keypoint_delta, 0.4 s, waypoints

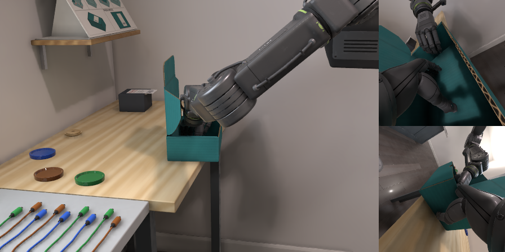R 33 422 1394, -43 88 -18, -7 -24 -97, 16, tips 9 31 103, 18 60 104, 4 60 105, -11 57 102, -23 60 92. L 6 428 1266, -7 100 2, 10 2 -99, 81, tips 12 9 103, 18 -89 104, 3 -89 105, -11 -90 102, -24 -88 86. Base. Camera 1221, -1 28 96, 100 3 0

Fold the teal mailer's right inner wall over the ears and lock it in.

R501511498496500510496500500t504495501i500503501m500494501r500496501l500495500 L498508498501500501502499501t501498500i500499500m501499501r500500500l500500500 B500500500
